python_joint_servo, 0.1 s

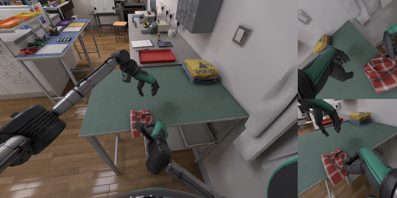R joints -8 21 -46 128 -38 -77 114, 371 -46 934, 51 42 -75, 64 -76 1, 0, tips 13 41 125, 22 50 126, 5 53 128, -13 47 122, -28 49 109. L joints 62 9 -55 65 76 -75 -48, 523 -67 1004, 1 0 -100, -2 100 0, 39, tips 15 -20 125, 21 -74 126, 4 -75 125, -12 -75 122, -27 -77 109. Torso joints 364. Base. Head -8 45. Camera 92 -11 1423, 68 -10 -73, -14 -99 0
right.servo_j([-0.147, 0.365, -0.803, 2.234, -0.671, -1.341, 1.994])
right.gripper.move(0.000)
right.move_thumb(0.013, 0.041, 0.125)
right.move_index(0.022, 0.050, 0.126)
right.move_middle(0.005, 0.053, 0.128)
right.move_ring(-0.013, 0.047, 0.122)
right.move_little(-0.028, 0.049, 0.109)
left.servo_j([1.074, 0.150, -0.954, 1.129, 1.331, -1.304, -0.831])
left.gripper.move(0.039)
left.move_thumb(0.015, -0.020, 0.125)
left.move_index(0.021, -0.074, 0.126)
left.move_middle(0.004, -0.075, 0.125)
left.move_ring(-0.012, -0.075, 0.122)
left.move_little(-0.027, -0.077, 0.109)
torso.move(0.364)
base.move(0.000, 0.000, 0.000)
head.move(-0.140, 0.785)

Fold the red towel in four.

right.servo_j([-0.146, 0.374, -0.789, 2.238, -0.656, -1.336, 1.988])
right.move_thumb(0.016, 0.041, 0.124)
right.move_index(0.021, 0.057, 0.127)
right.move_middle(0.004, 0.056, 0.126)
right.move_ring(-0.013, 0.053, 0.121)
right.move_little(-0.028, 0.057, 0.109)
left.servo_j([1.074, 0.150, -0.954, 1.127, 1.331, -1.304, -0.832])
left.gripper.move(0.040)
left.move_index(0.021, -0.074, 0.125)
